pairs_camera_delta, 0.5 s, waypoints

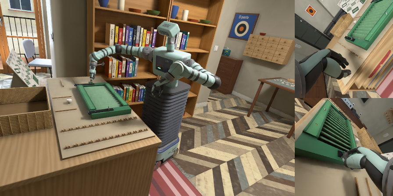R -472 -158 1508, -14 91 40, -2 40 -92, 0, tips 27 66 79, 17 91 102, 5 34 54. L 58 -18 1070, -14 91 40, 93 -3 37, 12, tips 12 -27 104, 20 -51 105, 6 -52 105. Base. Camera 600, 13 -90 -40

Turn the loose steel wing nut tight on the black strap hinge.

R: position x=-20 y=+9 z=-18 rotation rx=+0.5 ry=-0.6 rz=-0.5 thumb thumb_x=+0 thumb_y=+0 thumb_z=+1 index index_x=+10 index_y=-1 index_z=+1 middle middle_x=+0 middle_y=+0 middle_z=+0 | L: position x=+0 y=+1 z=-1 grip=-1 thumb thumb_x=+0 thumb_y=+0 thumb_z=+0 index index_x=+0 index_y=+0 index_z=+0 middle middle_x=+0 middle_y=+0 middle_z=+0 | base forward=+0 left=+0 turn_left=+0.1
